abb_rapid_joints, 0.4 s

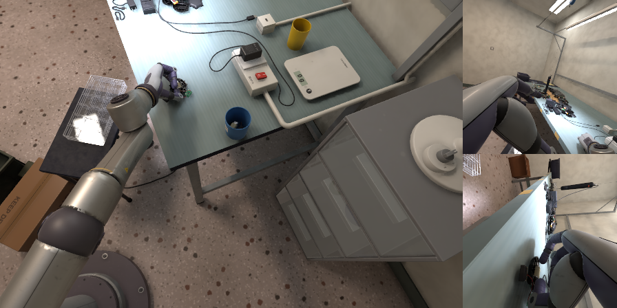R joints -8 88 38 -136 13 64, 860 -32 766, 63 -41 -66, 64 75 15, 7, tips 17 30 113, 25 72 114, 6 36 97, -11 30 87. L joints -47 14 142 69 -73 11, 427 120 1053, 80 -32 -52, -52 -79 -33, 106, tips 17 12 136, 28 -115 137, 5 -116 138, -18 -116 134. Camera 470 -388 1456, 36 13 -92, 48 -87 6
T_ROB_R: MoveAbsJ [-7.9,88.5,38.1,-136.5,12.5,64.2], vmax, fine, tool0;
T_ROB_R: g_MoveTo 7.4;
T_ROB_R: Set_thumb [16.8,30.2,113.4];
T_ROB_R: Set_index [25.0,72.3,114.1];
T_ROB_R: Set_middle [5.5,35.8,97.1];
T_ROB_R: Set_ring [-10.9,30.2,87.0];
T_ROB_L: MoveAbsJ [-47.2,13.6,141.7,68.8,-72.6,11.4], vmax, fine, tool0;
T_ROB_L: g_MoveTo 105.6;
T_ROB_L: Set_thumb [16.5,12.1,135.8];
T_ROB_L: Set_index [28.4,-114.9,137.3];
T_ROB_L: Set_middle [5.5,-115.6,137.8];
T_ROB_L: Set_ring [-17.6,-116.1,133.8];

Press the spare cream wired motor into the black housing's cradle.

T_ROB_R: MoveAbsJ [-8.3,87.4,38.9,-134.5,12.6,62.4], vmax, fine, tool0;
T_ROB_R: g_MoveTo 7.6;
T_ROB_R: Set_thumb [16.8,30.3,113.4];
T_ROB_R: Set_index [25.0,72.4,114.0];
T_ROB_R: Set_middle [5.5,36.6,98.5];
T_ROB_R: Set_ring [-10.9,30.8,88.3];
